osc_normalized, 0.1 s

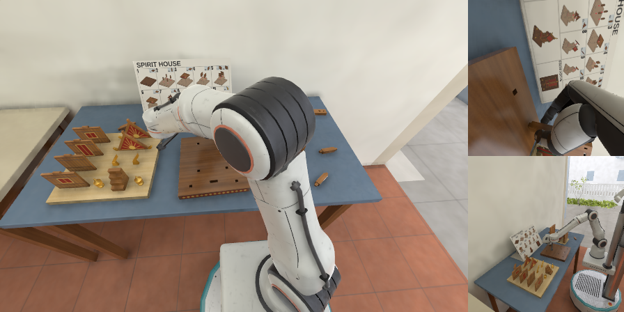R 595 170 54, 2 -74 -68, 100 6 -3, 4, tips 24 48 177, 22 82 179, 10 64 89, -15 61 79, -31 59 72. Base. Head -4 51. Camera 17 152 615, 63 -4 -78, -7 -100 0

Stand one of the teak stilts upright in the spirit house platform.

[0.000, 0.000, -0.016, 0.000, 0.000, 0.000, 1.00, 0.000, 0.000, 0.000, 0.000, 0.000, 0.000, 0.000, 0.000, 0.000, 0.000, 0.000, 0.000, 0.000, 0.000, 0.000, 0.000, 0.000, 0.000, 0.000, 0.000]
